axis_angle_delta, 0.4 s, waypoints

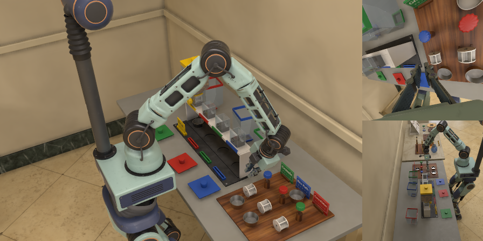R 417 -103 878, -5 47 -88, -1 -88 -47, 13. Base. Camera -274 -1068 1945, 33 76 -57, 89 -44 -8

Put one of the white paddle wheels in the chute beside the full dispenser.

position: -0.4 -3.6 -4.4; rotation: 0.52 -0.79 -0.32 3.4; gripper: 1.4
base: 0.0 0.0 0.0
